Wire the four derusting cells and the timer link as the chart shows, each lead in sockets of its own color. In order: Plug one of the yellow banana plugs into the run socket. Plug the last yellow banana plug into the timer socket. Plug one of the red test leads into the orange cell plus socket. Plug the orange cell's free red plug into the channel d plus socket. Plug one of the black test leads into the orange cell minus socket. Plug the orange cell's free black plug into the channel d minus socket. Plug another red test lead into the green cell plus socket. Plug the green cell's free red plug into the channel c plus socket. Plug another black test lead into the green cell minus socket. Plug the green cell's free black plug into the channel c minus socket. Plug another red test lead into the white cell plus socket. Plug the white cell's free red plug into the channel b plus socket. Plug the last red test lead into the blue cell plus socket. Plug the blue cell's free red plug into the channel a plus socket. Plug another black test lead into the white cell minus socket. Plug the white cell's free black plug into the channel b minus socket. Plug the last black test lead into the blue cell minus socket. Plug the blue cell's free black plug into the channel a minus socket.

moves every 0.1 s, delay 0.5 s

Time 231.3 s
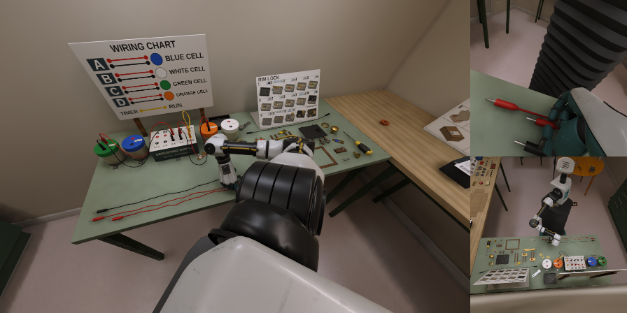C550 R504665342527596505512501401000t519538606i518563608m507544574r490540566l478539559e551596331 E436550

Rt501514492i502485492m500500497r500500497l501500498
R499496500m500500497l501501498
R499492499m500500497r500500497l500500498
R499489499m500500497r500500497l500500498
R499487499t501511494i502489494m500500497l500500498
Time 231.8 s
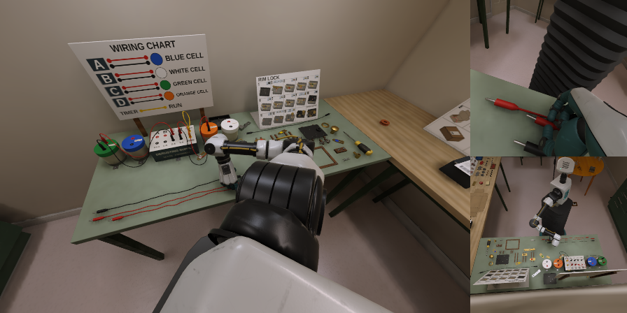C550 R504665342527596504512501401000t519538605i520560607m507544572r490540563l479539557e551596331 E436550

R499485500t500506496i501493496m500500497r500501497l500501498
R500485499i501494497m500500497l500501498
R500489499
Rm500501498r500501499l500501499
hold
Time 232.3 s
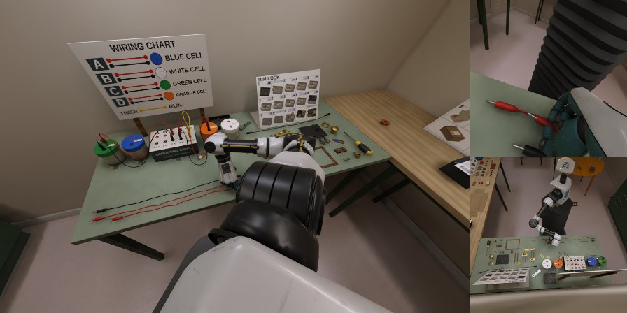C550 R504662342527596504512500401000t519538606i518560607m507544567r490540559l479540554e552594332 E436550

hold
R499499504503503498500i501493497r499501499
R498498508507506496500
R497498514512509495500
R496497518516512494500
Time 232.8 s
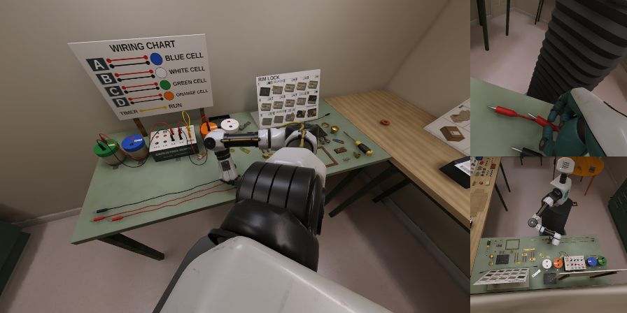C550 R504658342527596504512500401000t519538606i518560607m507545563r490541557l478541551e553586336 E436550

R495496523520515493500
R495495527524519493500
R494493532528522494500
R494491536530525495500
R493487539532527496500t501508496i502492496r500501500
R493483541533528498500t501510495i502491495
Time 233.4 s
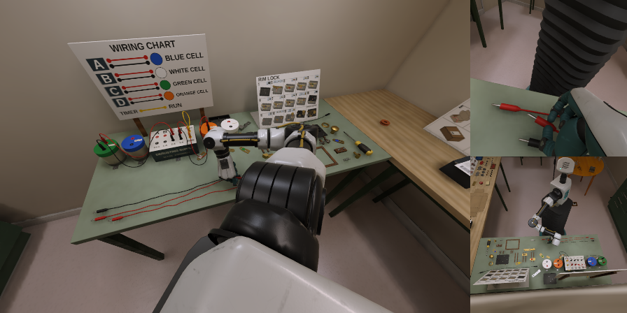C550 R503658347534593513502513401000t519538606i518560608m507545563r490542556l478542551e552587337 E436550

R493480542533528500500t501511494i502489494
R493478542533528503500t501513493i502488493
R493476541533527505500t502514491i503486492
R492474542534527508500t502516490i503485491
R492473541534526510500
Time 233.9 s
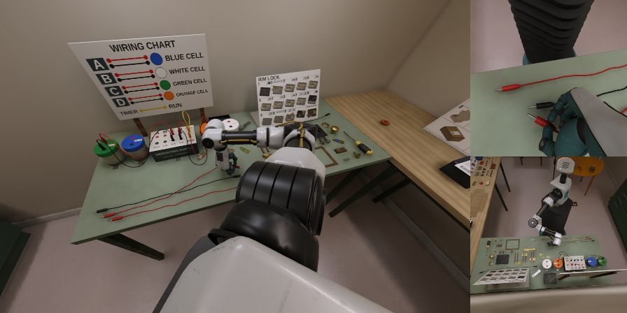C550 R502654364552578535471555422000t519538606i518560608m507545563r490542556l478542551e551586337 E436550

R493471541534525512500
R494470540534523514500i503484490
R494468541534521516500
R495469541535518518500
R495469542535514519500
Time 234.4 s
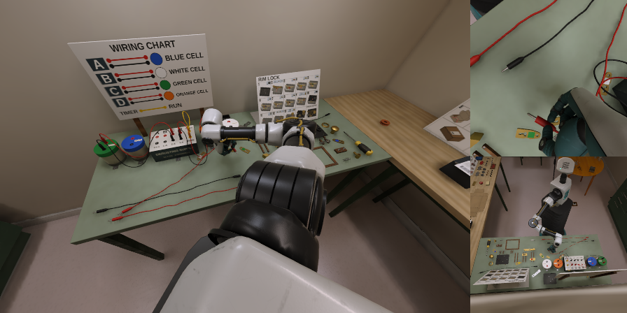C550 R499643385568559544443580481000t519538606i518560608m507545563r490543556l478542551e550584339 E436550

R496471542536508517500
R495475540534502515500
R496480534530498511500
R497484528526495507500
R498488521520494503500
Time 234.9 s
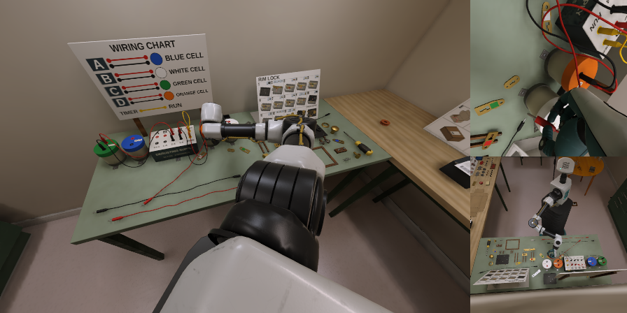C550 R496629405572551547431556545000t519538606i518559608m507545563r490543556l478542551e550582340 E436550

R498491515515494500500
R498494508509496499500t501515491i503486491
Rt500510494i502490494r500501499l500501499
R499498500t500507496i502492496
Ri501492496r500500499
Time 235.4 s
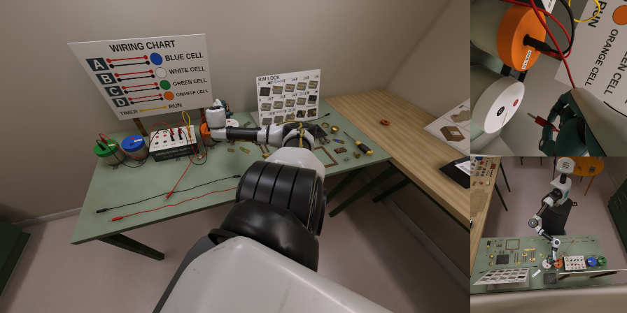C550 R494618424564538567425509566000t519538606i518559608m507545563r490543556l478542551e551587337 E436550

hold
hold
hold
R501513499501500498500
R501526499502500496500
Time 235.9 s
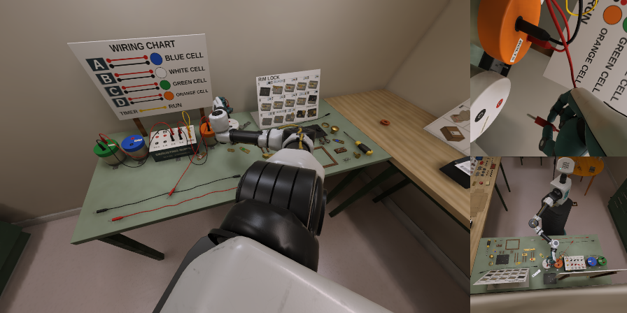C550 R493616428560528575422500562000t518538606i518559608m507545563r490544556l478542550e551589336 E436550

R501532498t500508496l501499501
R499523499501500498500t500507496
R499515499
R499510499
R500505499
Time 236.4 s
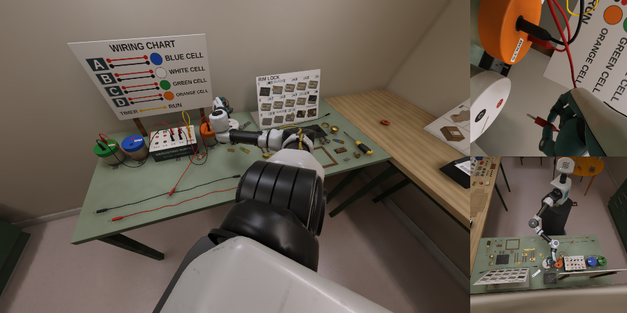C550 R494617428560527575422500562000t518538606i518559608m507545563r490543555l478543550e550591335 E436550

hold
hold
R500499499t501508495
Rt501510494i502490495
R500497499t502515491i503486492
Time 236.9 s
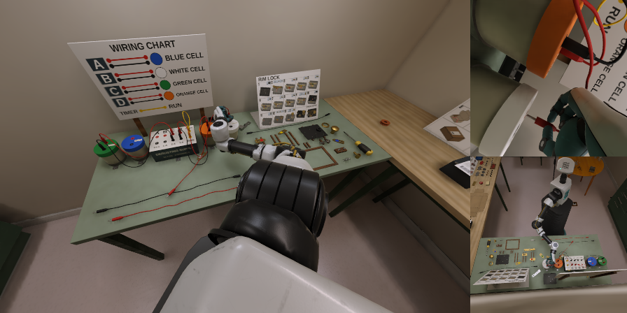C550 R494628428561524575422502563000t518537606i518559608m507545563r490543555l478542551e545603328 E436550

R500495499t502517489i503484490
R500492499
R499490499t501512493i502488494m500501499l500501499
R499491499t501509495i500491495
R499494499i501491495
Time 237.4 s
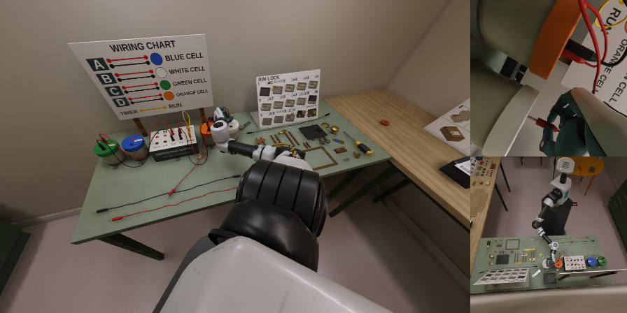C550 R494629428561524576422502562000t518537606i518559608m507545563r490543555l478542551e545604328 E436550

hold
hold
R499499498498500506500
R499501498497501511500
R499502498498501510500
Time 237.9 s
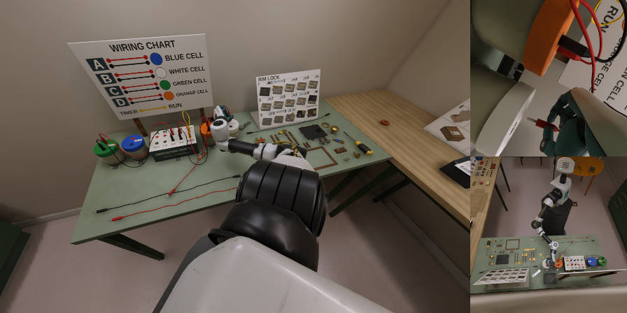C550 R494626428561524575422502562000t517537607i518559608m507546562r490543555l478542550e546602329 E436550

R499504498499500505500
R499504499
R499505499
hold
hold
